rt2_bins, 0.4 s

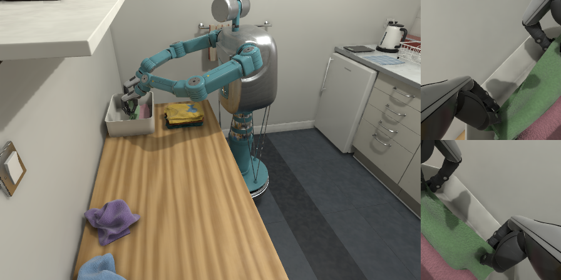R 681 -102 99, 12 1 -99, 99 8 12, 4, tips 14 29 124, 21 48 125, 4 49 127. L 686 85 102, 12 -2 -99, -98 12 -12, 1, tips 14 -32 125, 22 -48 125, 4 -48 126. Base. Camera 555 1406 772, -19 -80 -56, -97 23 0

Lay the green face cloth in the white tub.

0 145 132 117 129 123 128 255 128 128 128 128 128 128 128 128 128 145 132 115 128 123 128 254 128 128 128 128 128 128 128 128 128 128 128 128
